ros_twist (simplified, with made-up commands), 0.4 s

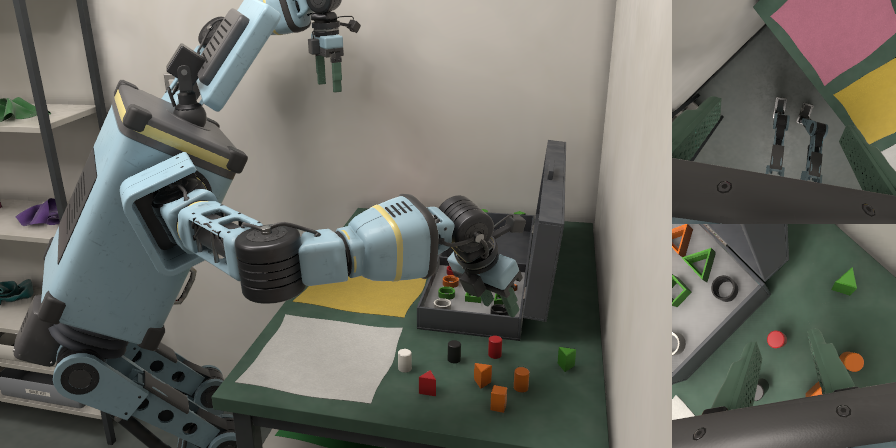R 557 -559 123, 46 17 -87, 34 -94 -1, 44. L 517 193 393, 1 0 -100, 0 -100 0, 110. Base. Camera -47 -1478 718, 30 88 -37, 94 -34 -5

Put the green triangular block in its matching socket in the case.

right_twist: {linear: {x: 0.127, y: -0.094, z: -0.056}, angular: {x: 0.00, y: -0.02, z: -0.05}}
right_gripper: {position: 0.047}
left_twist: {linear: {x: 0.000, y: 0.000, z: 0.000}, angular: {x: 0.00, y: 0.00, z: 0.00}}
left_gripper: {position: 0.110}
cmd_vel: {linear: {x: 0.000, y: 0.000}, angular: {z: 0.000}}
